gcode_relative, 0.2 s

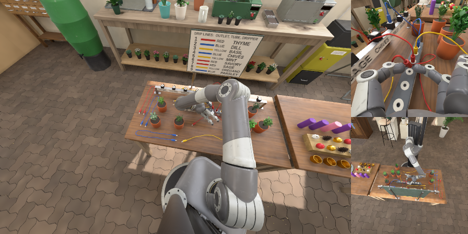R 588 252 71, 61 -68 -40, -76 -64 -7, 18, tips 0 -22 158, 30 120 161, 0 19 160, -30 122 159. Base. Head 35 61. Camera -6 195 857, 40 28 -87, 57 -82 0

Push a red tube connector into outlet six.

G91 G1 X1.0 Y-1.0 Z4.0
M100 (index) 0.0 1.3 -1.1
M100 (ring) 0.0 1.2 -1.2
